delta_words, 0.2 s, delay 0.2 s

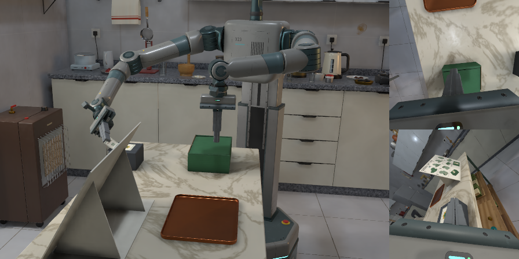R -340 493 1546, 30 29 -91, -57 82 7, 0. L 91 453 1458, 0 100 0, -100 0 8, 0. Base. Camera 595, 1 28 96, 100 -2 0

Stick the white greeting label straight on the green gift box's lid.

R right 4 up 25 near 1 tipaway 0 close 1 L right 0
